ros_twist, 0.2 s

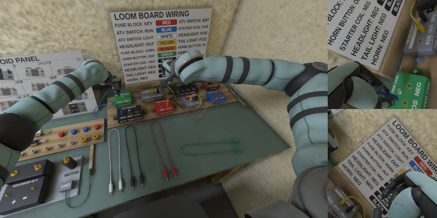R 561 -164 224, 35 3 -94, 93 9 35, 12, tips 14 22 91, 14 57 92, 5 37 62. L 679 51 99, 5 8 -100, -87 50 0, 0, tips 13 -30 104, 14 -49 105, 6 -37 54. Base. Head -16 43. Camera 120 -25 545, 64 -20 -74, -27 -96 2

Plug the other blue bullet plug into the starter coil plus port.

right_twist: {linear: {x: -0.001, y: -0.001, z: -0.002}, angular: {x: 0.00, y: 0.00, z: 0.00}}
right_gripper: {position: 0.012}
right_thumb: {thumb_x: 0.000, thumb_y: 0.000, thumb_z: 0.000}
right_index: {index_x: 0.000, index_y: 0.000, index_z: 0.000}
right_middle: {middle_x: 0.000, middle_y: 0.000, middle_z: 0.000}
left_twist: {linear: {x: 0.003, y: 0.001, z: -0.016}, angular: {x: 0.03, y: -0.01, z: 0.00}}
left_gripper: {position: 0.000}
left_thumb: {thumb_x: 0.000, thumb_y: 0.000, thumb_z: 0.000}
left_index: {index_x: 0.000, index_y: 0.000, index_z: 0.000}
left_middle: {middle_x: 0.000, middle_y: 0.000, middle_z: 0.000}
cmd_vel: {linear: {x: 0.000, y: 0.000}, angular: {z: 0.00}}
head: {pan: 0.00, tilt: 0.00}
